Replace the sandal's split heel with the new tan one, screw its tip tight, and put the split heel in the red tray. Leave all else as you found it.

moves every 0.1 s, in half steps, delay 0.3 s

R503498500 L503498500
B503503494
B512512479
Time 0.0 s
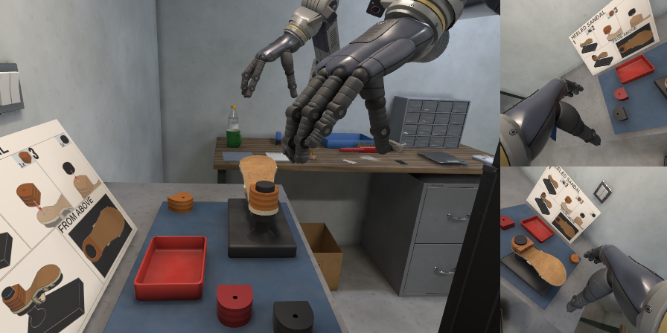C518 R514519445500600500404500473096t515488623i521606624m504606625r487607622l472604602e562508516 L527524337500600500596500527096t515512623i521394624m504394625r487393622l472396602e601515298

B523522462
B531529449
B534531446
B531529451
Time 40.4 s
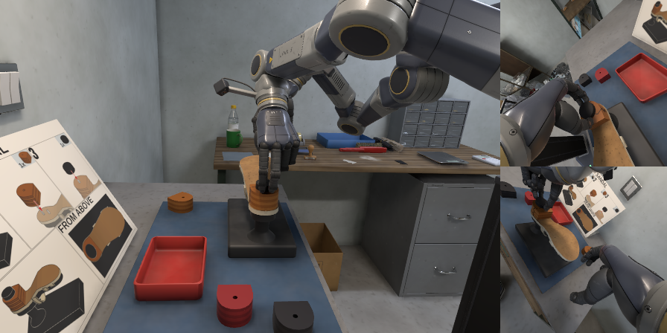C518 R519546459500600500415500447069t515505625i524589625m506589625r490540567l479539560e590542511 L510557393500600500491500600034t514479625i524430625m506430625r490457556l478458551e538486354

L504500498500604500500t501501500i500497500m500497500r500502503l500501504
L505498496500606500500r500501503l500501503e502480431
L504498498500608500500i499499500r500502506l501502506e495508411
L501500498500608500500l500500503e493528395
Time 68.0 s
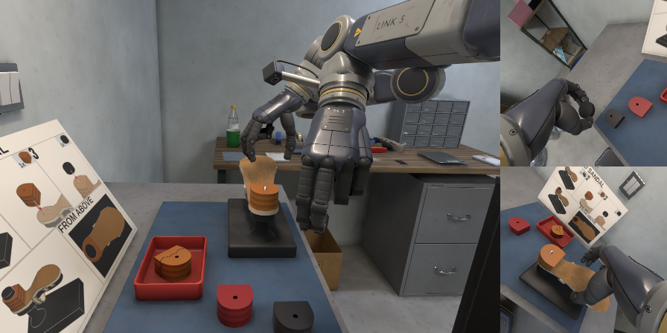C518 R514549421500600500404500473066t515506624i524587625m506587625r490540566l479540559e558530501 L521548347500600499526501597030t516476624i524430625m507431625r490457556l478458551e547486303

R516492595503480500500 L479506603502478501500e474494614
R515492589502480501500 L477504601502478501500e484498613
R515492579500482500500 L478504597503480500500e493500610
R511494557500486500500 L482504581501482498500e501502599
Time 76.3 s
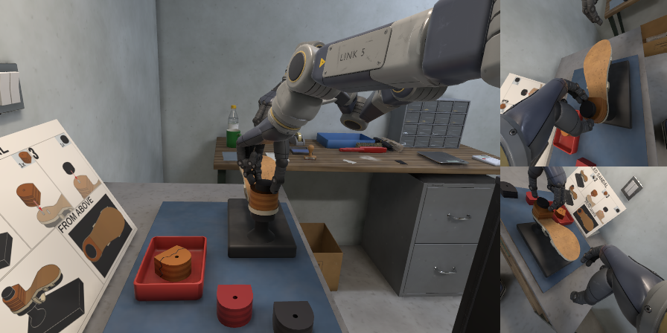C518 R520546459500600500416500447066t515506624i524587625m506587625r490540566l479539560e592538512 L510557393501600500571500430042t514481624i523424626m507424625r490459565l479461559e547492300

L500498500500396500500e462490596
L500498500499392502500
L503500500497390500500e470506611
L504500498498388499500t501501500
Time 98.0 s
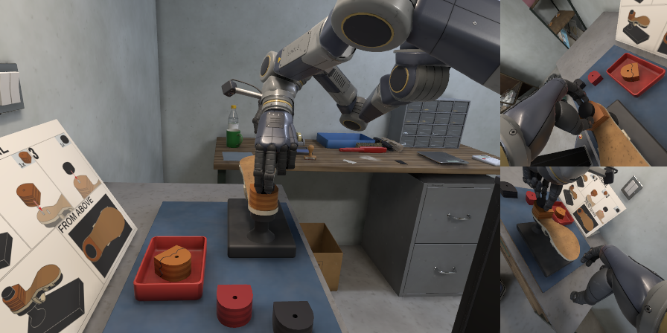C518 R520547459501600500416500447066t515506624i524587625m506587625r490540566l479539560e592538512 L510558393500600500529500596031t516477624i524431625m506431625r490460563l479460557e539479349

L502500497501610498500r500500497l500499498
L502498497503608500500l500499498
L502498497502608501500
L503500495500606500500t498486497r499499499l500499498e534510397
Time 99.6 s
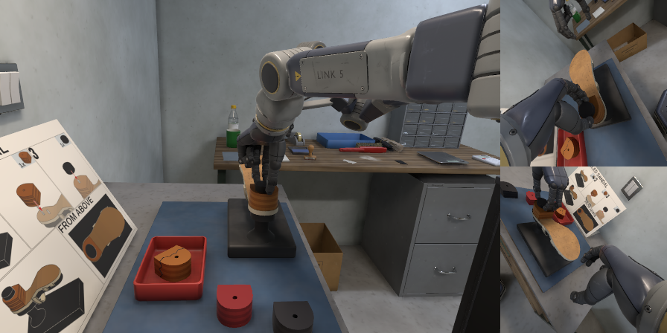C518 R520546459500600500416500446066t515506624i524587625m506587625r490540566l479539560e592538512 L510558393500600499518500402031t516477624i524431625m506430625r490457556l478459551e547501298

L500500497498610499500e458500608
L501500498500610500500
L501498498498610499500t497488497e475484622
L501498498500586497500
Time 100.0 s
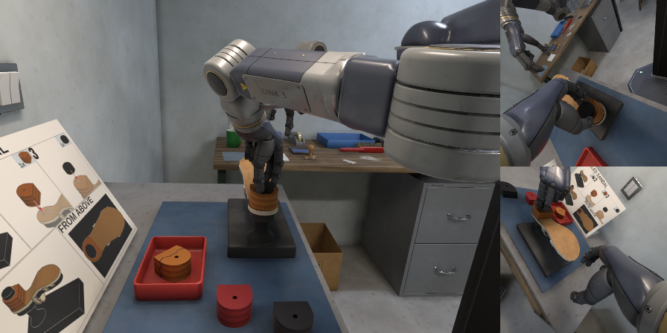C518 R520546459500600500416500446066t515506624i524587625m506587625r490540566l479539560e593538512 L510558393500600500438500422031t516476624i524431625m506430625r490457556l478459551e537510318

L501498498500542497500
hold
L503498500
hold
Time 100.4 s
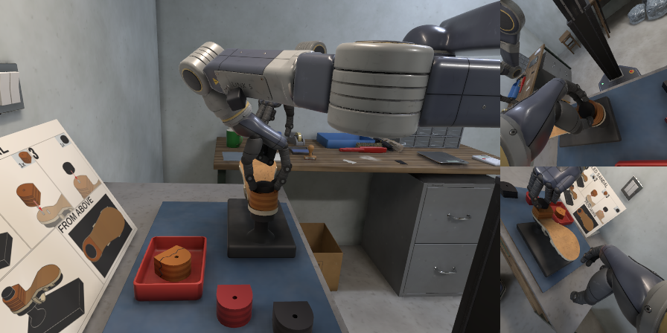C518 R520547459501600500416500446066t515506624i524587625m506587625r490540566l479539560e592538512 L510558393500600500402500479031t515477624i524431625m506430626r490457556l478459551e534508336

L503498500500498500500t499494499i500503500m500504499
Lt501500500i500499500m500501500
L503498500500496500500t500501500i500498500m500498500
L503498500500494500500t500502500i500497500m500497500
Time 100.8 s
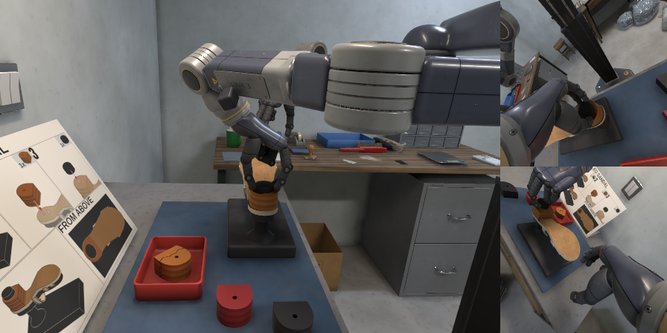C518 R520546458500600500416500446066t515506624i524587625m506587625r490540566l479539560e592538512 L510558393501600500402501481031t514477624i524431625m506430626r490457556l478459551e534508336

L501500498500474500500t499503500i500497500m500496500
L502500497500436500500t499504500i500497500m500496500e507510434
L503500495500408500500t500503500i500497500m500497500
L503500495500400500500m500497500e525508395
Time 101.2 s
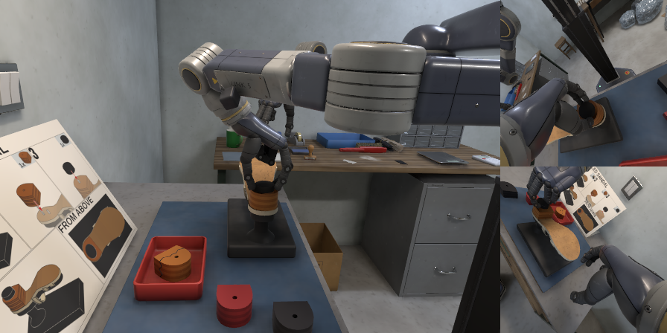C518 R520546459500600500416500447066t515506624i524587625m506587625r490540566l479539560e592538512 L510558393500600500402500478035t515479624i524429625m506428626r490457556l478459551e534508336

L502500497502400501500
L501500498502400501500e536492408
L501500498500400500500
L503500500500402500500
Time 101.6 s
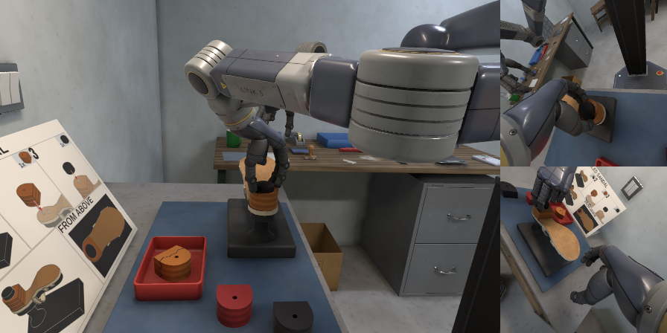C518 R520547459500600500416500446066t515506624i524587625m506587625r490540566l479539560e592538512 L510558393500600499432500427042t514482624i524425626m506424626r490457556l478459551e537509317

L503500500502410501500e531432456
L502500497502420501500m499500500
L502500497502428501500m500501500r500500501l500500501e518406503
L503500500500432500500r500502504l500500503
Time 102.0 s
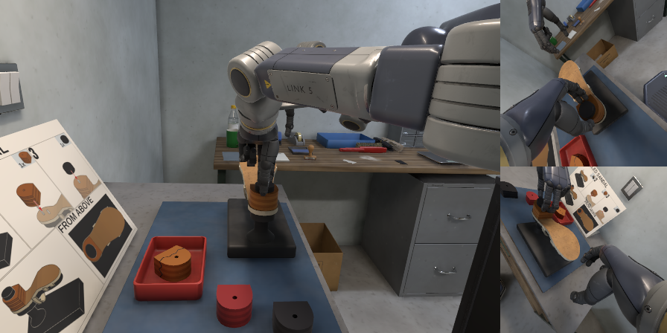C518 R520546459500600500415500447066t515506624i524587625m506587625r490540566l479539560e592539513 L510558393500600499500499400043t515482624i524425626m506423625r490457556l478459551e545505300

L503498500500436500500e504440525
L503500500500436500500e492490519
L503500500501432498500r500500502l500500502e478530517
L501500498500418500500r500500502e467534536
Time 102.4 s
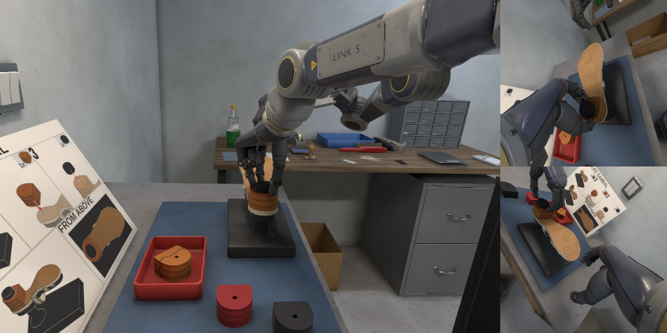C518 R520546459500600500416500446066t515506624i524587625m506587625r490540566l479539560e592538512 L510558393500600499559500419043t515482624i524425626m506424625r490458558l478459553e549482301

L500500497500408500500l500501501
L501500498500402500500r500500501e463496587
L501500498499398502500
L503498500497398500500i499499500l501501501e469502603
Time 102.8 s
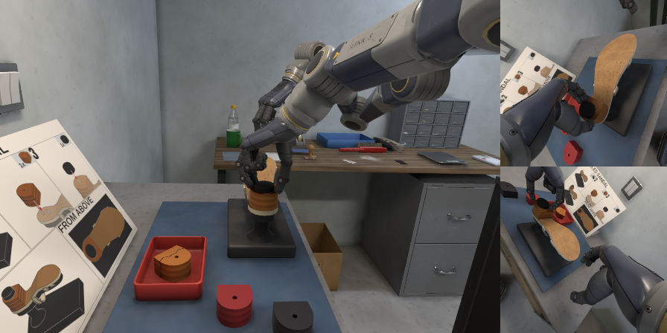C518 R520546458500600500416500447066t515506624i524587625m506587625r490540566l479539560e592538512 L510558393500600500593500463043t515482624i524425625m506424625r490459561l478459555e543487308

L503500500498400499500r500500502l501500501e479500603
L504500498498400499500l500500502e486502596
L504498498498412499500t500495500i500505500m500505500r500501504l500501503
L504498498498450499500t501499500
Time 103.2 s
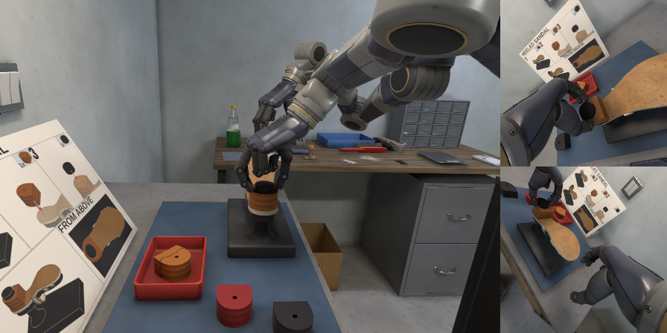C518 R520547459500600500416500447066t515506624i524587625m506587625r490540566l479539560e592538512 L510558393500600501593500536043t515482624i524424625m506424625r490459562l478460556e537486329

Li500505500m500505500l501501502
L502498497500500500500i500505500m500505500
L502498497500504500500i500505500m500505500
L504500498500504500500t500501500i500501500m500505500
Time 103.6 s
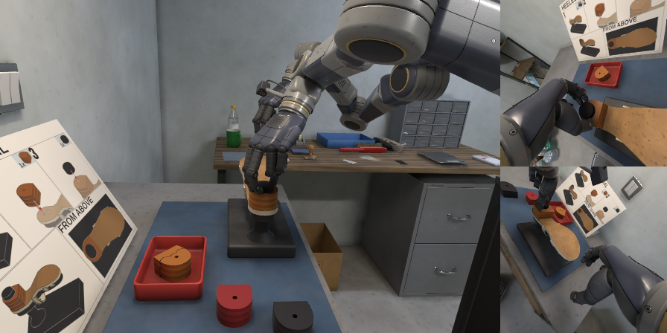C518 R520547459500600500416500447066t515506624i524587625m506587625r490540566l479539560e592538512 L510558393500600500564500577037t515481624i523429625m506428625r490460566l478461559e536488339

L503500500500516500500t500498500i500502500m500501500
L503500500500554500500t501484497i499509498m500507497r500500498l500499499e506484460
L503498500500588500500t502470492i498516495m500513494r500500497l500500497
L503498500501600498500t503464488i498520493m500517492e519480411
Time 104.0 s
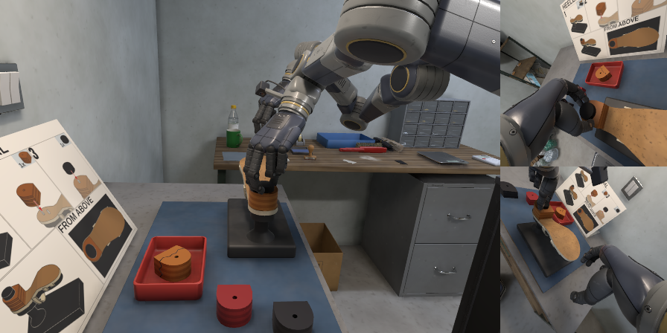C518 R520546459500600500416500446066t515506624i524587625m506587625r490540566l479539560e592538512 L510558393500600500567500575035t515482624i524431626m506432626r490460566l479461560e536488338

L503500500501602498500t503466488r500500497l501500497
L504500498502604501500t503465488i498520494m500518493r500500497e532498400
L506498499502600501500r500500497l501499498
L506498499500590500500r500500497l500500498e531512424
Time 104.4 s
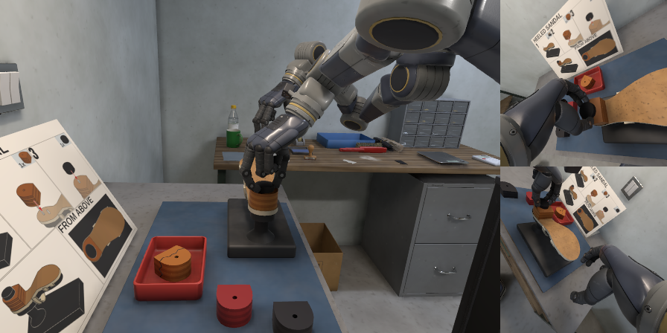C518 R520547459500600500416500446066t515506624i524587625m506587625r490540566l479539560e592538512 L510558393500600499596500529029t516478624i524433625m506434625r490460564l479461557e538484325

L506500499501582498500e530504440
L506500499501576498500i496521493m498519491r500499497l500500498
L506500499501570498500
L506500499501566498500e505548469
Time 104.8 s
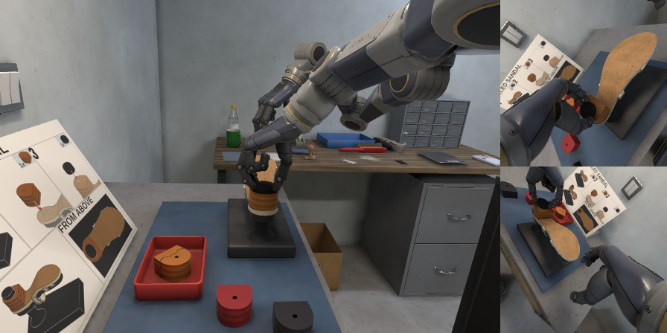C518 R520547459501600500416500447066t515506624i524587625m506587625r490540566l479539560e592538512 L510558393500600499590500457029t516477624i525432626m507433626r490460560l479460554e545485306

L505500496501568498500r499499499l500499499e498556482
L505500496501572498500
L505500496501574498500e484572508
L505500496500582497500m501518492r500499499l500499499
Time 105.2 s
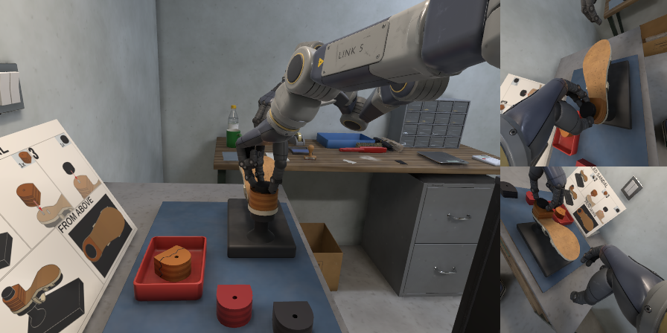C518 R520546459500600500415500447066t515506624i524587625m506587625r490540566l479539560e592538512 L510558393499600500550500413029t516477624i525432626m505434625r491459558l479460552e548494297

L505500496498594499500
L505500496500590497500e465534563
L505500496500572497500
L505500493498560499500
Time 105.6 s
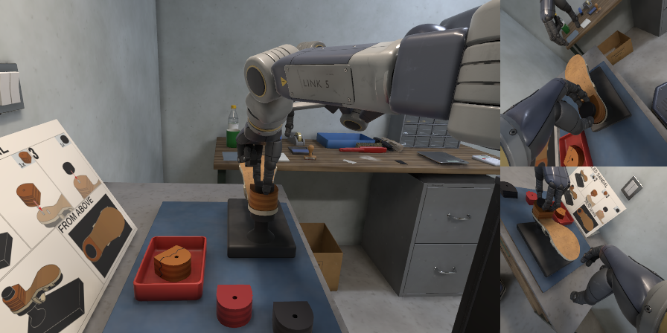C518 R520546459500600500415500447066t515506624i524587625m506587625r490540566l479539560e592538512 L510558393499600500502500400029t516477624i525432626m505433625r490458557l478459552e545505299

L505500493498556499500
L505500493498556499500e480498559
L505500493498556499500t499466487r500499499e482488561
L505500493498558499500
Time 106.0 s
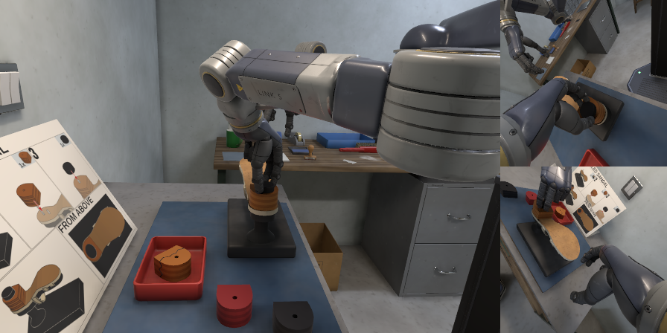C518 R520547459500600500416500447066t515506624i524587625m506587625r490540566l479539560e592538512 L510558394500600501447500415029t518477624i525432626m506433625r490458556l478459551e539510312

L504498491497558500500
L504500491499558502500
L504500491498556499500t495466487
L502500490498542499500
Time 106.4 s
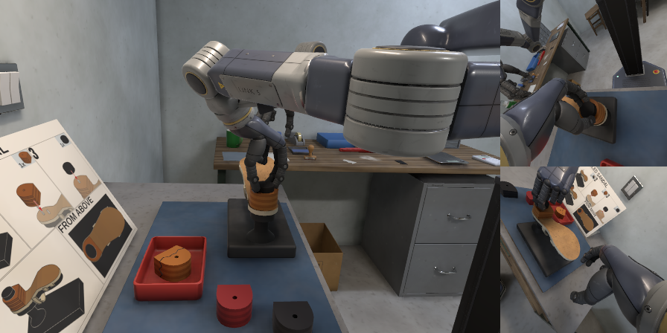C518 R520547459500600500416500446066t515506624i524587625m506587625r490540566l479539560e592538512 L510558394500600501415501448029t521477624i525432626m506434625r490457556l478459551e535509327

L501500491497520500500t492466487m500516493
hold
Lt490466487
Lt492468488i497520493m500515493
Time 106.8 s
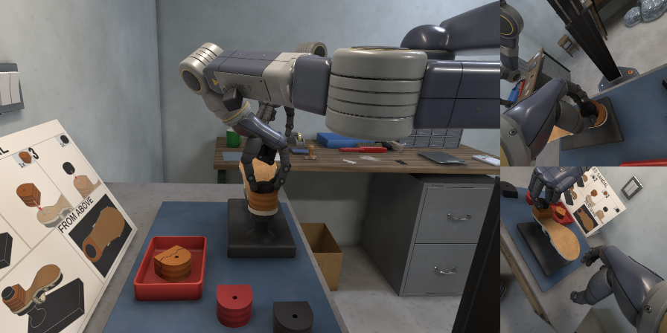C518 R520546459500600500416500446066t515506624i524587625m506587625r490540566l479539560e592538512 L510558394500600501402501478028t523477624i525432626m506435625r490457556l478459551e534509336

Lt495484496i498510497m500508497
L501500491499500502500t501500500i500499500m501500500e499494502
L501500491499498502500t500502500i500498500m501498500e498490499
L501500491498496499500t500503500i500498500m501498500
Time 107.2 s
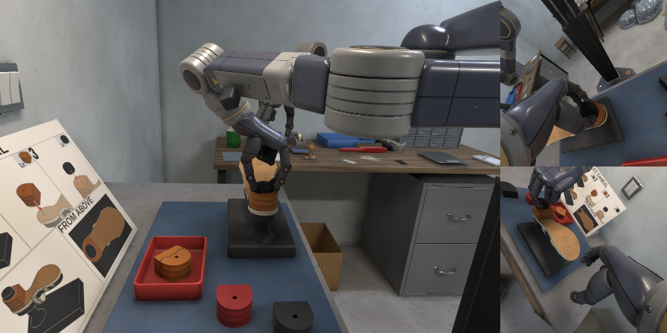C518 R520546459500600500416500446066t515506624i524587625m506587625r490540566l479539560e592538512 L510558394500600501402500479028t523477624i525432626m505435625r490457556l478459551e534509336

L502500494498496499500t500504500i500497500m500497500
L502500494498496499500t498507500i500491499m500492499r500502502l500501501
L502492497t495507500i499488499m501488499r500501503l500501503
L504478498500498500500t494504500i499492499r500500505l501503504
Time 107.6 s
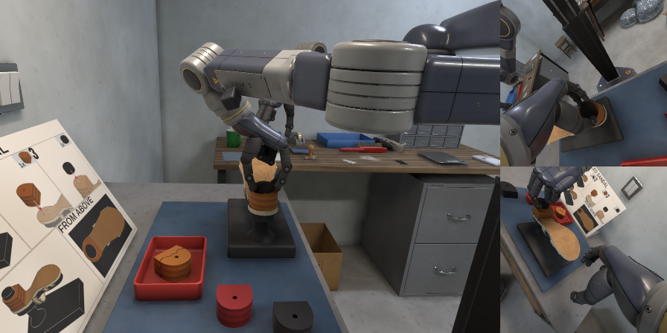C518 R520547459500600500416500446066t515506624i524587625m506587625r490540566l479539560e592538512 L510558393500600500403500477034t523479624i525429626m505430626r490457556l478459551e534507335

L506462495t495501500i499498500m501496500r500501506l501501505
L510452485499498502500t497500500i500502500m500501500r500501503
L516456474499490502500t498500500r500500502l500501503
L524472463500478500500r500500502l500500502
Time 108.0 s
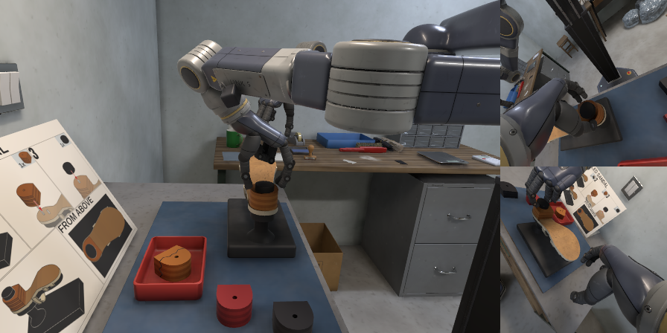C518 R520546459501600500416500446066t515506624i524587625m506587625r490540566l479539560e592538512 L510556393501600500403501475051t519486624i524419625m506420625r490458559l478460554e534507335

L529480452501470498500e516496418
L533480443501468498500r500500502l500500501e526492408
L537480438500468500500r500500502l500500501
L538480439500468500500
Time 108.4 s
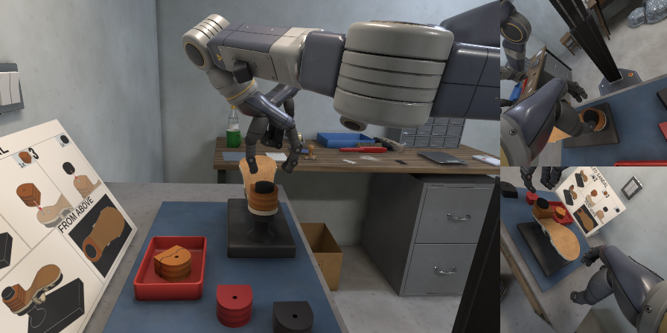C518 R520546459500600500416500447066t515506624i524587625m506587625r490540566l479539560e592538512 L514547387500600500406500465050t515486624i524420625m506420625r490459564l478461558e536504321

L537478441500466500500r500501501
L537480441501466498500e550496418
L536482442501470498500e556490424
L534482445500472500500e551496438
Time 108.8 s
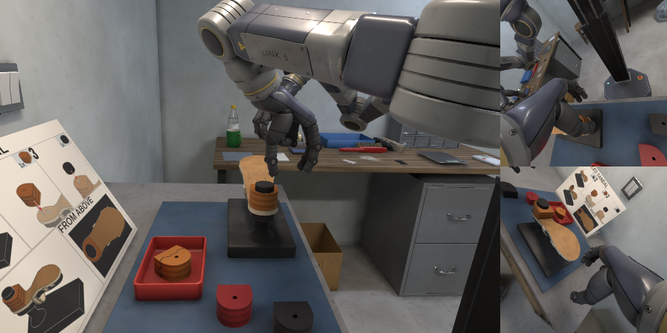C518 R520546459500600500416500446066t515506624i524587625m506587625r490540566l479539560e592538512 L520543375500600500416499445050t515486624i524420625m506420625r490459566l478461559e542503305

L526486457500478500500e543500452
L518490471501484498500
L510496485
L505498493500498500500
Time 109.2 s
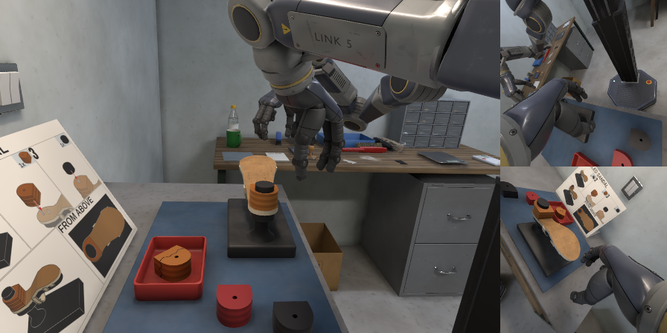C518 R520546459500600500416500447066t515506624i524587625m506587625r490540566l479539560e592538512 L528538362500600500433500425050t515486624i524420625m506420625r490460566l478461559e556502286

hold
hold
L503498500
hold
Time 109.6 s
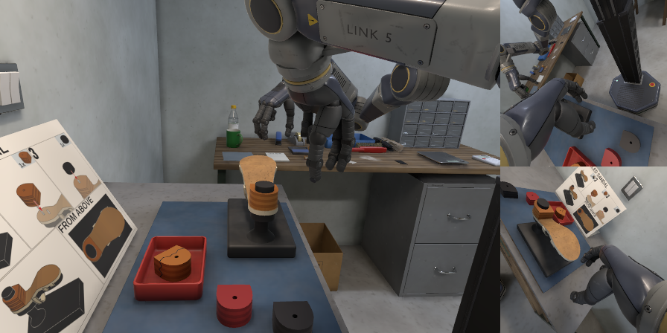C518 R520546459500600500416500447066t515506624i524587625m506587625r490540566l479539560e592538512 L530538359500600500438500422050t515486624i524420625m506420625r490460566l478461559e559502284

hold
hold
hold
hold
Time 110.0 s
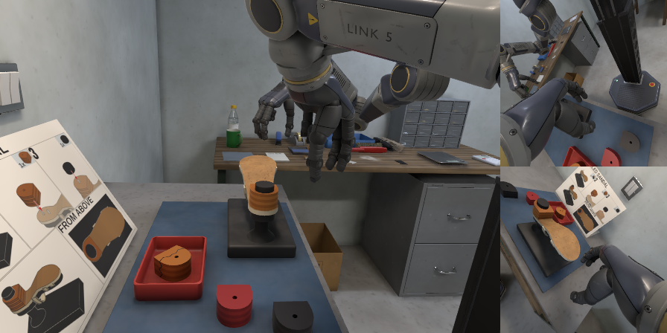C518 R520546459500600500416500446066t515506624i524587625m506587625r490540566l479539560e592538512 L530538359500600500437500422050t515486624i524420625m506420625r490460566l478461559e558502284

L503500500
hold
hold
hold
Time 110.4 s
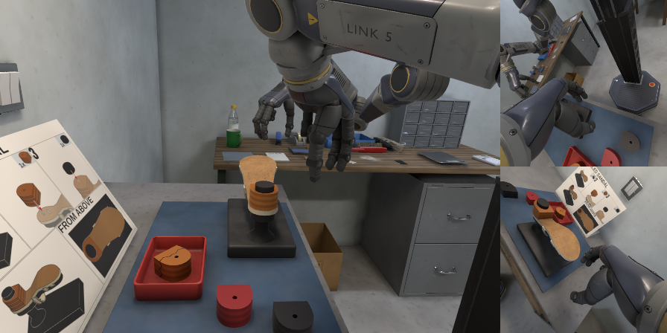C518 R520546459500600500416500446066t515506624i524587625m506587625r490540566l479539560e592538512 L530538359500600500437500422050t515486624i524420625m506420625r490460566l478461559e558502284

done
